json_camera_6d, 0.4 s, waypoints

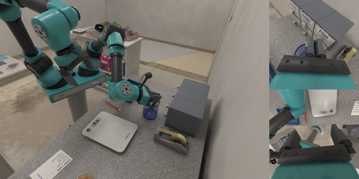R -209 -61 583, 30 72 63, -43 69 -59, 94. L 113 41 738, 89 18 43, 26 58 -77, 8. Camera 1480, 6 -82 -58
{"right": {"position": [-0.209, -0.061, 0.583], "rotation": [0.853, 0.095, -0.513, -0.430, 0.685, -0.588], "gripper": 0.094}, "left": {"position": [0.113, 0.041, 0.738], "rotation": [0.384, -0.798, -0.464, 0.261, 0.576, -0.775], "gripper": 0.008}}

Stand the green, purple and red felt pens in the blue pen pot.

{"right": {"position": [-0.208, -0.062, 0.582], "rotation": [0.855, 0.092, -0.510, -0.426, 0.687, -0.589], "gripper": 0.094}, "left": {"position": [0.113, 0.041, 0.738], "rotation": [0.377, -0.801, -0.464, 0.262, 0.573, -0.777], "gripper": 0.024}}
